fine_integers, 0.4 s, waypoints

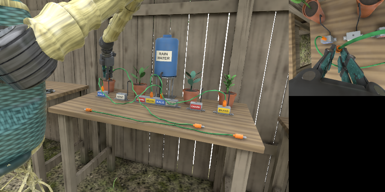R 727 224 184, 29 31 -90, -7 -94 -35, 17. Camera -117 -751 377, 76 60 -25, 62 -78 3
72678,22359,18422,-27690,1649,-3903,1713

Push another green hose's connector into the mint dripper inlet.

78234,19994,15983,-28631,-1934,-6106,0
